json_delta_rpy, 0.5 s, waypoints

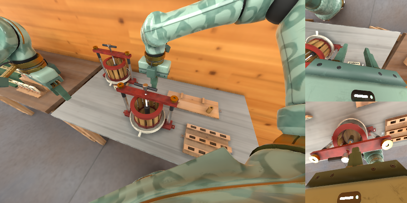R 447 -140 1081, 1 0 -100, -62 -79 -1, 0. L 505 228 1094, 0 0 -100, 71 70 0, 50. Base. Camera 130 -25 1392, 59 -20 -78, -32 -95 0

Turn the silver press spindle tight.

{"right": {"position": {"x": -17.6, "y": 64.1, "z": -0.1}, "rotation": {"roll": -0.2, "pitch": 0.4, "yaw": 0.0}}, "left": {"position": {"x": 0.1, "y": 0.6, "z": -0.2}}, "base": {"forward": -0.1, "left": 0.1, "turn_left": 0.0}}
